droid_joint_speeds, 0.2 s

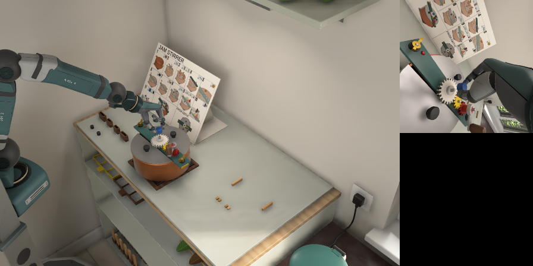R joints 44 12 114 10 -31, 451 -387 194, -9 -34 -94, 94 -34 3, 9, tips 15 31 124, 15 64 125, 7 45 63. Torso joints 624. Base. Camera -647 -1158 1270, 68 37 -64, 45 -89 -4

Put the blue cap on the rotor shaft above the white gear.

[0.02, -0.02, 0.25, -0.39, -0.15, 1.00, 0.000, 0.000, 0.000, 0.000, 0.000, 0.000, 0.000, 0.000, 0.000, 0.000, 0.000, 0.000, 0.00]
